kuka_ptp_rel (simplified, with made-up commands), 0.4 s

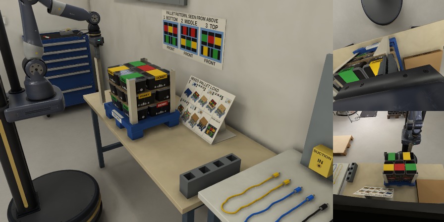R joints -3 12 97 -1 71 -1, 413 17 426, 0 -1 -100, -8 100 -1, 3. Torso joints 588. Base. Camera 11 -1602 841, 42 79 -44, 88 -48 -2

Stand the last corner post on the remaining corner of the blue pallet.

PTP_REL {A1 -6.96, A2 5.25, A3 -5.03, A4 0.19, A5 -0.24, A6 6.41}
GRIP(0.1)
